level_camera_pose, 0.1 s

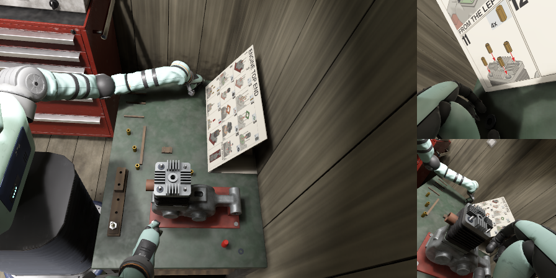R -40 715 147, 7 98 20, 34 -21 92, 15, tips 14 20 91, 14 58 92, 6 36 62. L 76 1018 869, 3 100 3, -69 4 -72, 17, tips 14 -19 91, 14 -61 91, 5 -37 63. Base. Camera 1797, 11 85 52, 99 -13 0
R490679287507598520534479592015t500500500i500500500m500500500 L519755467503600503431504428017t500500500i500500500m500500500 B500500500

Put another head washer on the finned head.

Lt500499500i500501500
